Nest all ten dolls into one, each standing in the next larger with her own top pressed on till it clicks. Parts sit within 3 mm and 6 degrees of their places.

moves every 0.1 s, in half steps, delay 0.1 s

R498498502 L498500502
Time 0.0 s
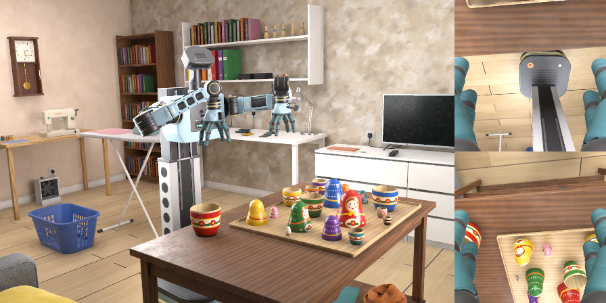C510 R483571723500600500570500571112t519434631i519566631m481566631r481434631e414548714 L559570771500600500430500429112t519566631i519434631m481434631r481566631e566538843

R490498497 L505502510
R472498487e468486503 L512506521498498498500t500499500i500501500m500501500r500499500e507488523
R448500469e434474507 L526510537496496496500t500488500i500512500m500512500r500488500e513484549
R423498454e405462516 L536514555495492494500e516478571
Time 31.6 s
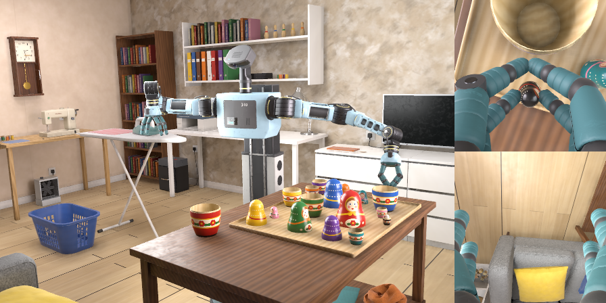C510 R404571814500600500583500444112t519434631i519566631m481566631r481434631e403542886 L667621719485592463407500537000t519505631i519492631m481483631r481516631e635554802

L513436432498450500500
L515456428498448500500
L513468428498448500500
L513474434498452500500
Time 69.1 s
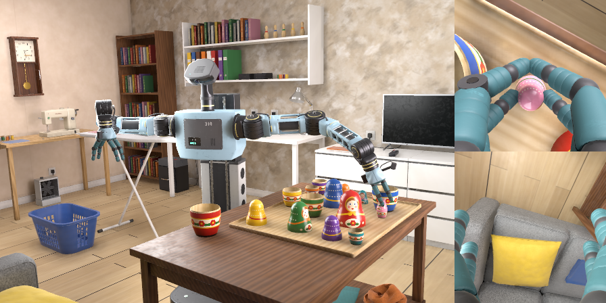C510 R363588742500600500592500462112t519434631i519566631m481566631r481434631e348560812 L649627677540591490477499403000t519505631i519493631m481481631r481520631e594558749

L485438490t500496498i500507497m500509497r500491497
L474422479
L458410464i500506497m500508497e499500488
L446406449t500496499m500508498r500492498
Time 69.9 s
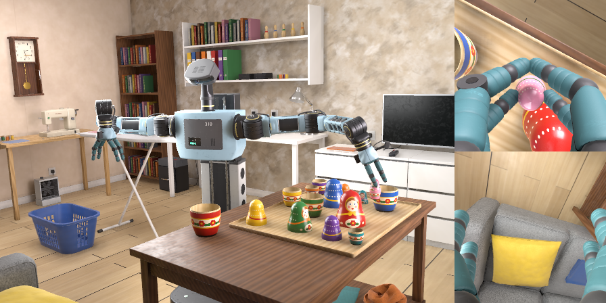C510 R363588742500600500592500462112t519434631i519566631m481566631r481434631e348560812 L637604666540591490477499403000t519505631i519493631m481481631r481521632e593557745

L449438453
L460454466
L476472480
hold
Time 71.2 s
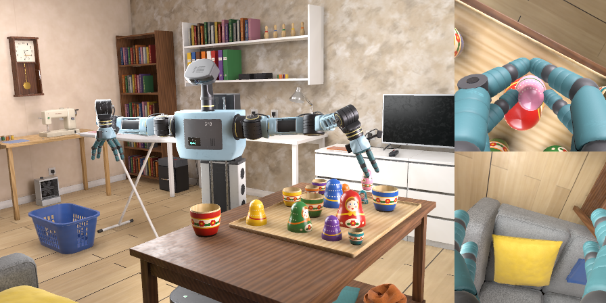C510 R362588743500600500592500460112t519434631i519566631m481566631r481434631e348560812 L626593654540591490476500403000t519505631i519493631m481481631r481520632e587559731

B545494456
B542495459
B530496470
B515498485
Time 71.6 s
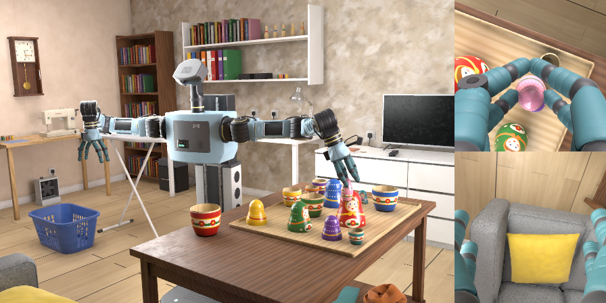C510 R345589740500600501587500450112t519434631i519566631m481566631r481434631e341560813 L597594620539591486464501407000t519505631i519493631m481481631r481520632e570559704

hold
hold
hold
hold
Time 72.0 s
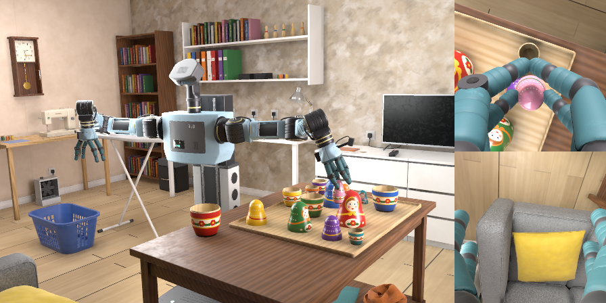C510 R343588742500600500585500448112t519434631i519566631m481566631r481434631e340560814 L591593616538591484462500408000t519505631i519493631m481481631r481520632e566559699

hold
hold
hold
hold
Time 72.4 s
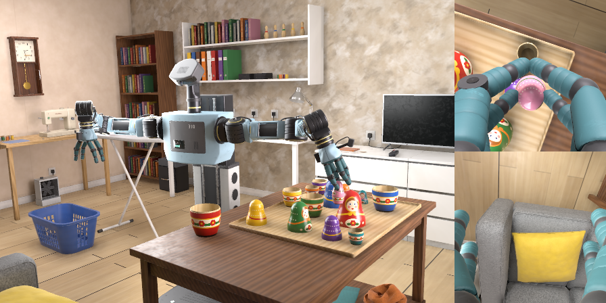C510 R342588741500600500585500448112t519434631i519566631m481566631r481434631e339560813 L591593615538591485462500408000t519505631i519493631m481481631r481520632e565559699

hold
hold
hold
hold
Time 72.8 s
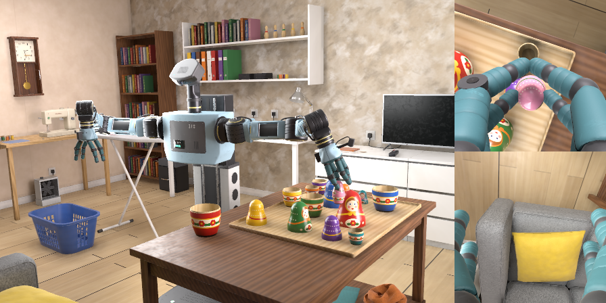C510 R343588741500600500585500448112t519434631i519566631m481566631r481434631e339560813 L591593615538591484462500408000t519505631i519493631m481481631r481520632e565559699

hold
L500510504
L500522504
L502538504
L505548506498500500500
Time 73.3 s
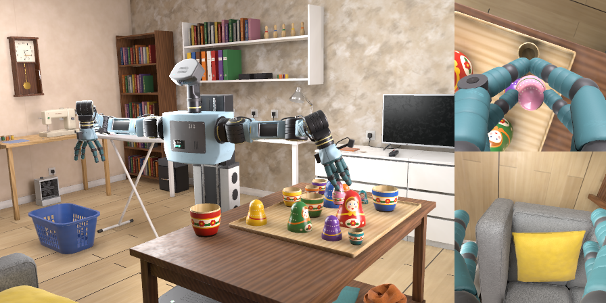C510 R343588741500600500585500448112t519434631i519566631m481566631r481434631e339560813 L591595615538591484462500408000t519505631i519493631m481481631r481520632e566559699

L505560506
L505566508
L505562508
L503548506
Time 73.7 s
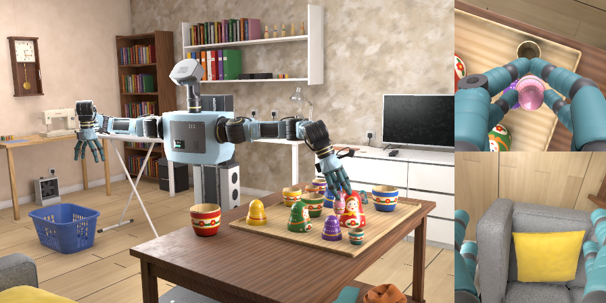C510 R343588741500600500585500448112t519434631i519566631m481566631r481434631e339560813 L592604616538591484462500408000t519505631i519493631m481481631r481520632e567559701

L500530504498502500500
L500514504
hold
hold
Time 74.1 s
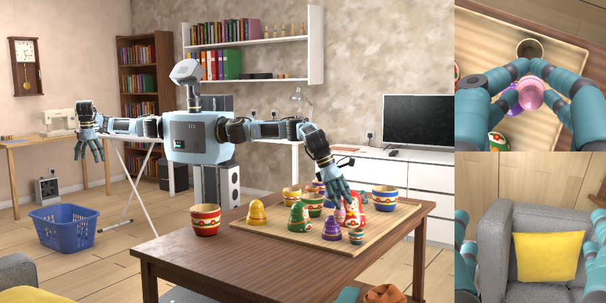C510 R343588741500600500585500448112t519434631i519566631m481566631r481434631e339560813 L592610616538591483462499408000t519505631i519493631m481481631r481520632e567558702

hold
hold
L515498494
L535498488
L558502478
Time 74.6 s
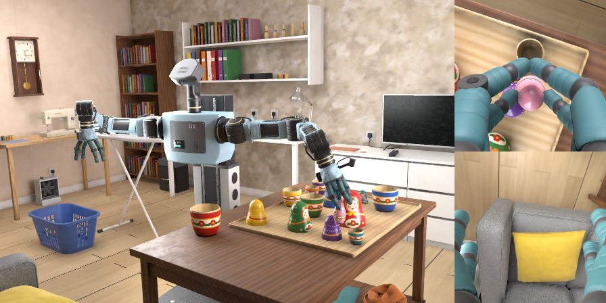C510 R343588741500600500585500448112t519434631i519566631m481566631r481434631e339560813 L593610616538591483461499408000t519505631i519493631m481481631r481520632e567558702

L570510475
L560528478
L543546485
L521560494
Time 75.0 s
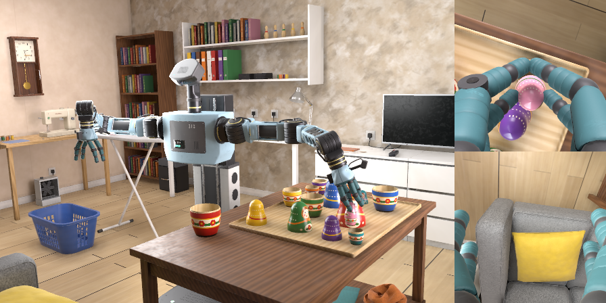C510 R343588741500600500585500448112t519434631i519566631m481566631r481434631e339560813 L602612612537591483461499408000t519505631i519493631m481481631r481520632e564561696

L510562499
L504556502
L500544502
L500532502
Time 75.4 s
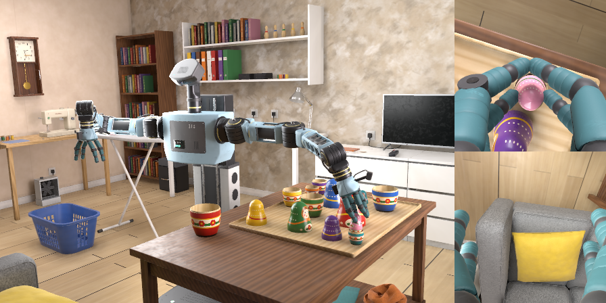C510 R343588741500600500585500448112t519434631i519566631m481566631r481434631e339560813 L605622611538591483461499408000t519505631i519493631m481481631r481520632e562563693

L498522502i500505498
Lt500503500i500499499m500503499r500496499
Lt500515500i500487500m500495499r500504499
Lt500523500i500479500m500490500r500509500
